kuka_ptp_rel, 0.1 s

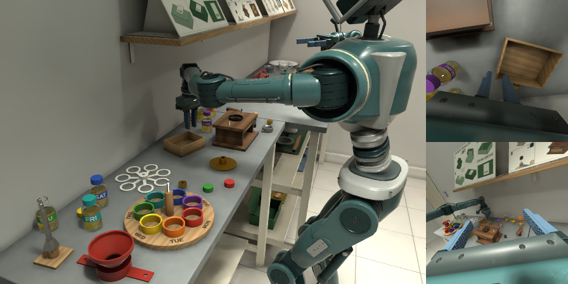R joints 4 39 52 131 -72 80 -17, 354 -322 357, 70 71 -7, 71 -70 -4, 110. L joints 81 20 -84 60 -98 88 -145, 589 136 71, 0 0 -100, 9 100 0, 24. Torso joints 417. Base. Camera -213 1036 547, 55 -72 -42, -79 -61 1

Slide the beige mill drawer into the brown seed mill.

L: PTP_REL {A1 0.00, A2 -0.07, A3 -0.01, A4 -0.16, A5 -0.01, A6 -0.01, A7 -0.08}
